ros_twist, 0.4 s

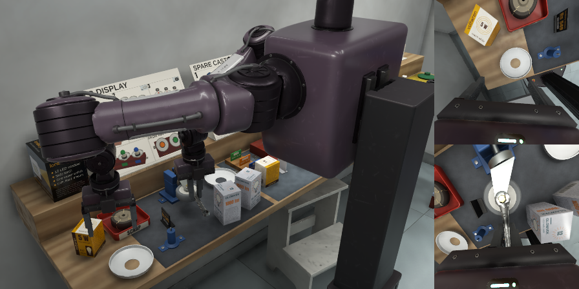R 398 77 112, 0 0 -100, -42 -91 0, 13. L 403 357 153, 0 0 -100, -50 -87 0, 96. Base. Camera -343 743 810, 62 -63 -47, -72 -69 -1

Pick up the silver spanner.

right_twist: {linear: {x: 0.003, y: 0.005, z: 0.000}, angular: {x: 0.00, y: -0.01, z: -0.12}}
right_gripper: {position: 0.000}
left_twist: {linear: {x: 0.000, y: 0.000, z: 0.000}, angular: {x: 0.00, y: 0.00, z: 0.00}}
left_gripper: {position: 0.096}
cmd_vel: {linear: {x: 0.000, y: 0.000}, angular: {z: 0.000}}
